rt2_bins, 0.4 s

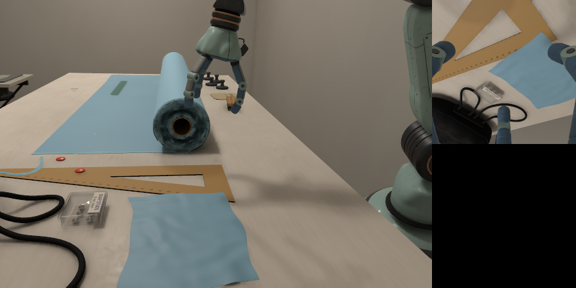R 285 -411 198, 14 -14 -98, 48 88 -5, 109, tips 0 -66 148, 53 30 148, -53 30 148. Camera 862 50 355, -75 -57 -33, -61 79 3

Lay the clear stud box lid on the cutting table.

0 194 126 100 126 102 79 29 128 128 128 128 128 128 128 128 128
